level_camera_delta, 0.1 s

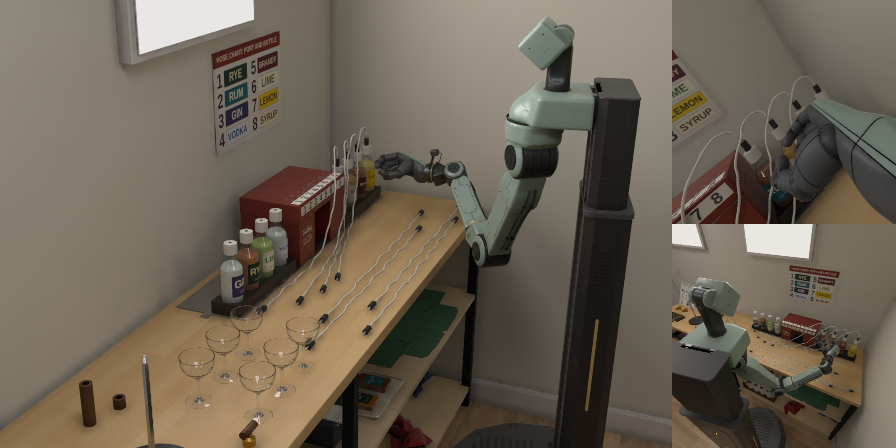R 137 942 2883, -95 22 -21, -25 -19 95, 7, tips 23 37 129, 24 75 131, 8 52 89, -14 48 80. Base. Camera 1125, 0 37 93, 100 0 0

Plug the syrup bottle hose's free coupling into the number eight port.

R484508449504491494500i500500500m500500500r500500499 B500500500
